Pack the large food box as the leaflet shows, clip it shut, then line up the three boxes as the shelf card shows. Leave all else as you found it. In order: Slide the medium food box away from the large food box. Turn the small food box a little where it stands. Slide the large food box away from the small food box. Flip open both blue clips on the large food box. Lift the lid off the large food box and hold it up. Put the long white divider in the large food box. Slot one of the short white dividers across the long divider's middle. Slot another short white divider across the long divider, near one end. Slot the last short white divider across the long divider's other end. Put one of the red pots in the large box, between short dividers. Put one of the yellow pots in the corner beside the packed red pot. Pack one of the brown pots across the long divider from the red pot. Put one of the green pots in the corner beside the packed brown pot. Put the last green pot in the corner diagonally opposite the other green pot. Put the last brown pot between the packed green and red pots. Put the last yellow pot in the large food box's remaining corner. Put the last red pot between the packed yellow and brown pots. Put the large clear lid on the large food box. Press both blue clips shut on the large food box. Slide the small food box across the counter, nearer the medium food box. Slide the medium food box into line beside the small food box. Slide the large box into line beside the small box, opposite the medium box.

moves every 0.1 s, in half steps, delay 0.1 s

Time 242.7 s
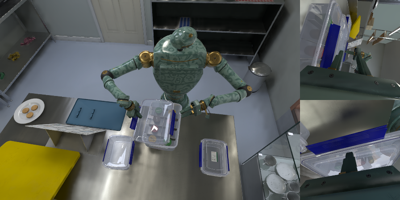C555 R470770404542591492521500598000e410731470 L538750396406519471479402504040e655753441

R501512501 L487532504e493512501
R501512501 L493520501e494510500
R503512500 L499506501e497504500
hold
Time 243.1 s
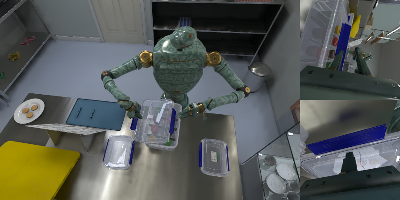C555 R471773404542591491521500598000e410732470 L536757397406516471482402504040e654756442

hold
hold
hold
hold
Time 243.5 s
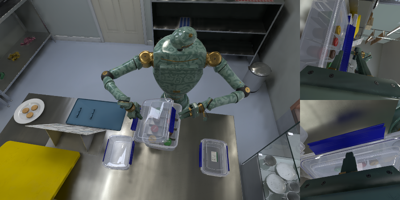C555 R471774404541591492521500598000e410732470 L536757397406517471481402504040e654756442

hold
hold
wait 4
L484510496500502497500
L469520489
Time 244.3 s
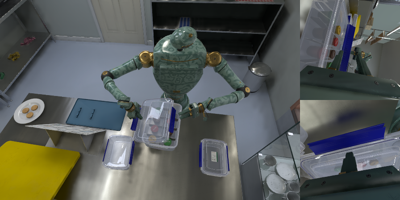C555 R471774404541591492521500598000e410732470 L536757397406517471481402504040e654756442

L463518486500502497500
L463514489499502496500
L465510490
L469504489500500497500
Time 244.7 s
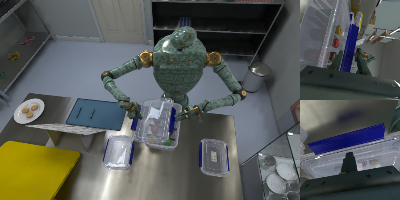C555 R471774404542591492521500598000e410732470 L528760394406519473479402505040e646759437

L489492492500498494500
L510480496499498490500
L517474497497500483500
L510472499496500479500
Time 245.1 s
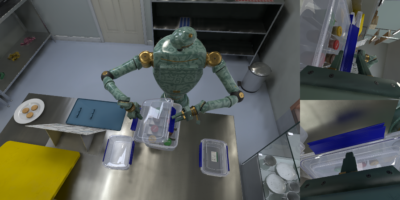C555 R471774404542591492521500598000e410732470 L525759392407523472475403505040e643759434

L503474500494500475500
R499500501 L497478503493500470500e489444463
L494480503494500469500
L494482500494500469500
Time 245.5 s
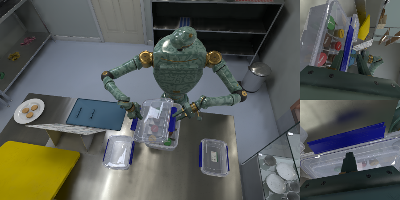C555 R471774404542591492521500598000e410732470 L526754392413539471457410509040e642749428

L497488500496500476500
L501498501497500486475
L507510501499500493500
L513518499499500496480
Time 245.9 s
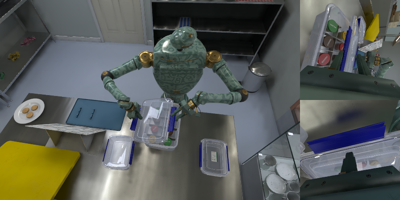C555 R471774404542591492521500598000e410732470 L526752392421553469441420513028e638740423

L513514499500500497500
L506506500501500499493
L504504501
L504504501
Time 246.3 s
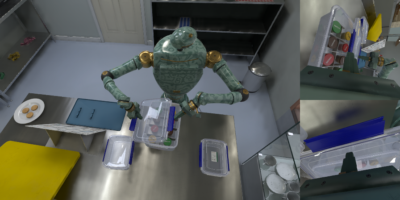C555 R471774404541591491521500598000e410732470 L528755392422555469440421513000e640741423

L503502500
hold
hold
hold
